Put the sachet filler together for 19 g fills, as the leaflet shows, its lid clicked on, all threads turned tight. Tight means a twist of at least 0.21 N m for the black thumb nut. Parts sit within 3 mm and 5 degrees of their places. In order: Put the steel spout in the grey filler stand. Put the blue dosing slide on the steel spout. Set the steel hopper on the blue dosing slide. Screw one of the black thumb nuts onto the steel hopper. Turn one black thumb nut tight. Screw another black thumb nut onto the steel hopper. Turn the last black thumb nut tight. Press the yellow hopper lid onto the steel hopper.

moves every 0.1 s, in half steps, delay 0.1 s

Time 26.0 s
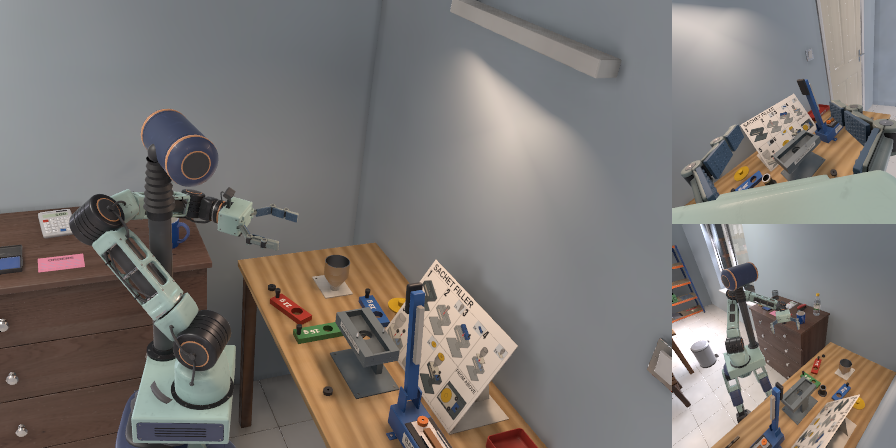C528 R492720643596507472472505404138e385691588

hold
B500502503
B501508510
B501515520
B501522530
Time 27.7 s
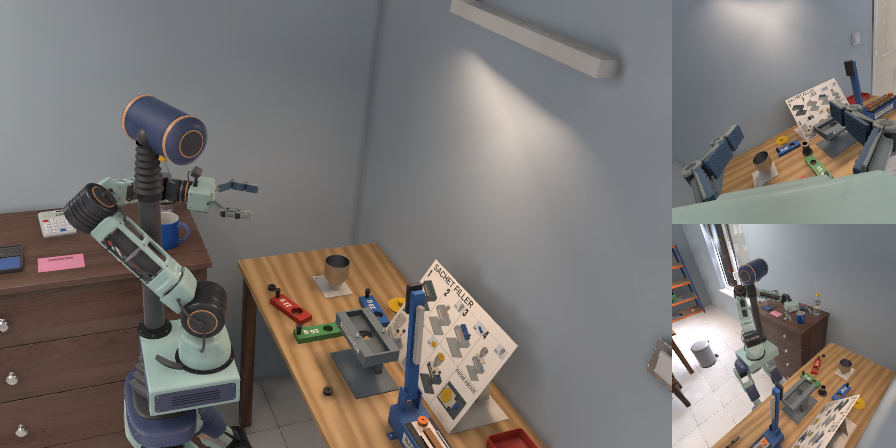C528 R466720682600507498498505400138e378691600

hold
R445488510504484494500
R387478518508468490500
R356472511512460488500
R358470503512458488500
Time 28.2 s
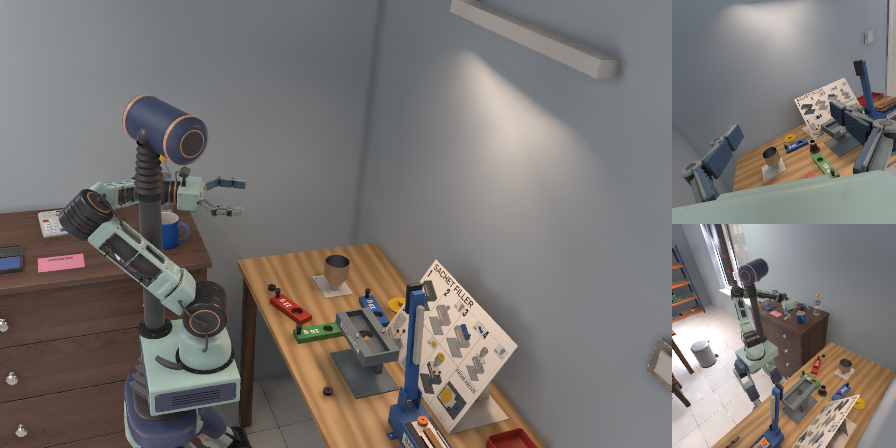C528 R454718684599503510510507401138e376693592

R355468489514456487500
R357466475515458489500
R364466461514460492500
R369466448516460491500
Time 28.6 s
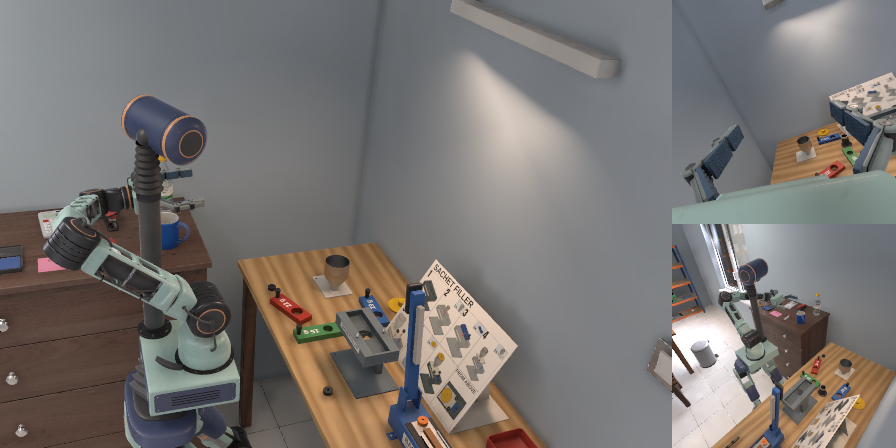C528 R422711682590492542543515411138e377698569

R368464433516460491500e543520401
R377464424516460493500e552516411
R389462414517460494500
R395458400517460494500
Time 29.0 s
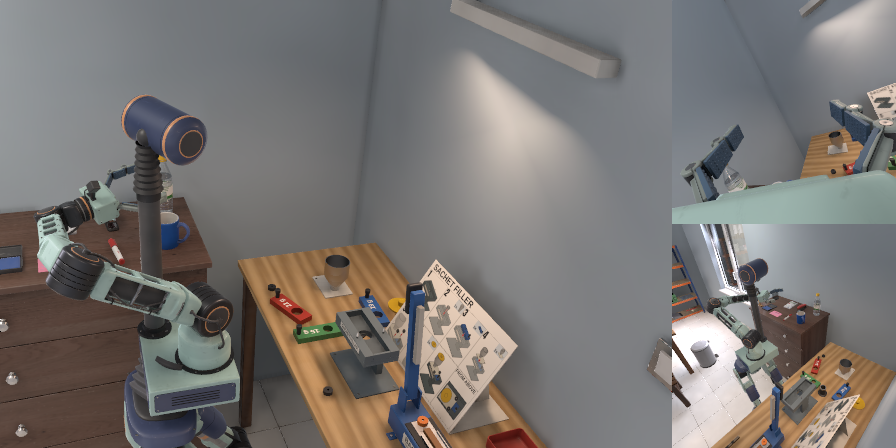C528 R394704669573481566569521430138e386702547

R409456392517462494500
R420456383518462496500
R434454374519464498500
R448452372519466498500
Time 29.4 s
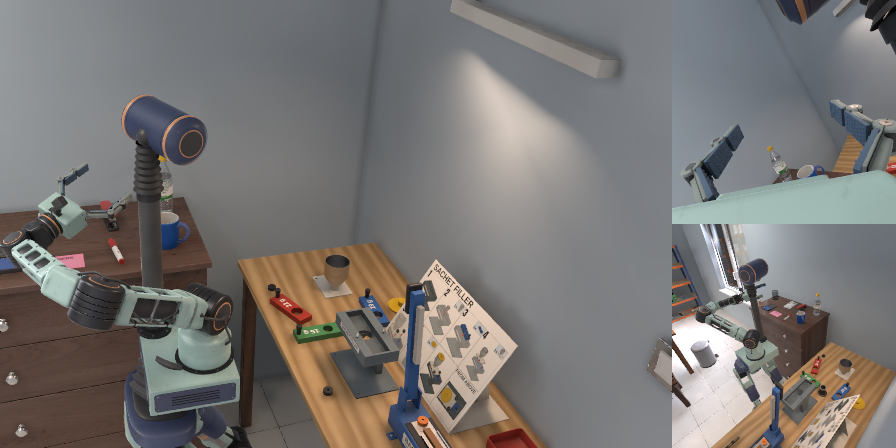C528 R373694645549469581587525457138e403707529

R464448367519466498500
R479446362518466501500
R498444365519468502500
R512442367519470502500
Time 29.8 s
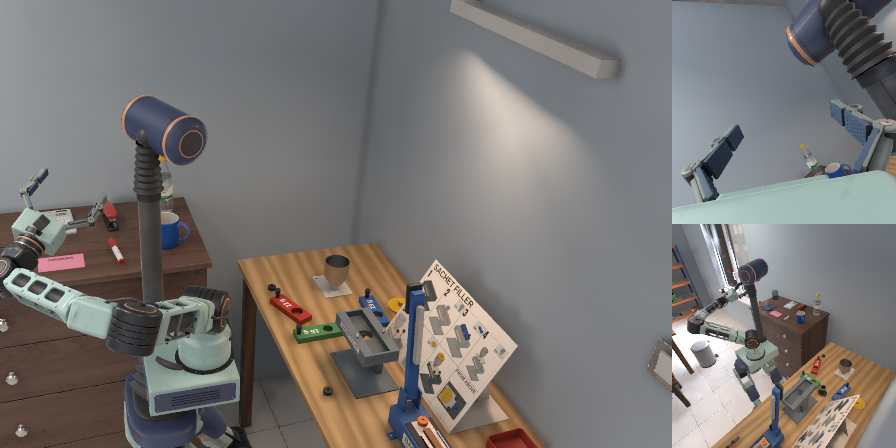C528 R364683616526457587595529486138e425711517

R533436369519472502500
R547434377518474505500e617512497
R564432390516476506500
R579428398516480506500
